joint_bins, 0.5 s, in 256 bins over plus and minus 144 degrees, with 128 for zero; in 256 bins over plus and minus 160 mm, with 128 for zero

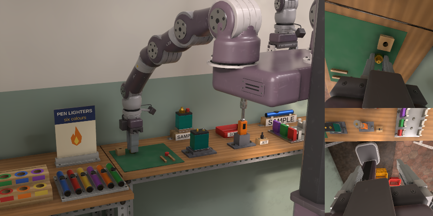R joints 15 8 24 133 0 15 -15, 294 -251 1126, 0 0 -100, 0 -100 0, 94. L joints 2 102 3 32 0 43 80, 572 208 823, 0 0 -100, 99 -13 0, 24. Torso joints 904. Base. Camera -730 900 1408, 81 -51 -28, -54 -84 0

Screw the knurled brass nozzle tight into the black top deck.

128 128 128 128 128 128 128 255 124 111 138 144 128 119 140 35 128 128 128 128
